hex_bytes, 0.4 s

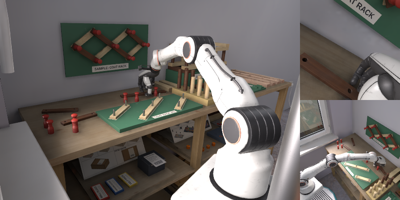R -19 447 1345, -1 100 2, -44 -2 90, 21, tips 24 37 155, 24 97 156, 9 62 105, -14 57 94, -30 55 85. Base. Camera 444, 1 34 94, 100 -3 0

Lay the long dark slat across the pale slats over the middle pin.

8017FF804800800800E7F8038477FD812798806800800800800800800800800800800800800
